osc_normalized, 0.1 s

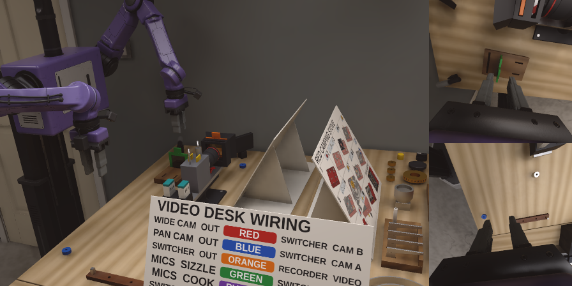R 430 -340 251, 0 -1 -100, 100 -1 0, 36. L 435 161 193, 1 0 -100, -4 -100 0, 30. Base. Camera 1199 -1226 755, -38 85 -37, 92 38 -8

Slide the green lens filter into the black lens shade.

[0.000, 0.000, 0.000, 0.000, 0.000, 0.000, 0.24, -0.014, 0.005, -0.070, 0.000, 0.000, 0.000, 0.37, 0.000, 0.000, 0.000]
